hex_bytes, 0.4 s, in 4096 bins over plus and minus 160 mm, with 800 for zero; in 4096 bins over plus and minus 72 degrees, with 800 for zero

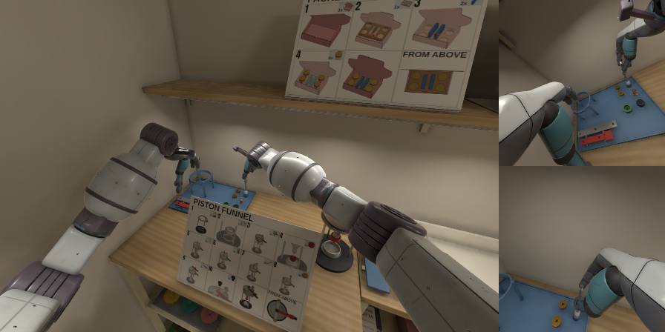R -13 541 809, -38 91 18, 40 -2 92, 8, tips 22 38 153, 23 78 155, 9 54 93. L -254 468 671, -7 100 0, -13 -1 -99, 119, tips 22 30 142, 30 -146 143, 5 -146 144. Base. Camera 695, 0 52 85, 100 0 0

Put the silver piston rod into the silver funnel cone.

7FD7F4801800800800FF87FE83F8008047C3800800800800800800800800800800000800800800800800800800800800800800800
